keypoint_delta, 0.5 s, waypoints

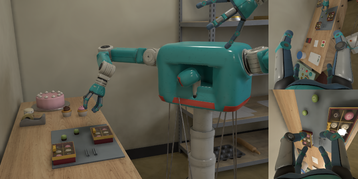R -239 420 1395, -43 87 -24, 81 25 -53, 50, tips 0 -32 123, 32 0 123, 0 32 123, -31 0 123. L 236 22 878, -75 58 32, 38 -1 92, 126, tips 0 73 123, 73 0 123, 0 -73 123, -73 0 123. Base. Camera 601, -1 23 97, 100 3 0

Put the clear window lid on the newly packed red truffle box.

done
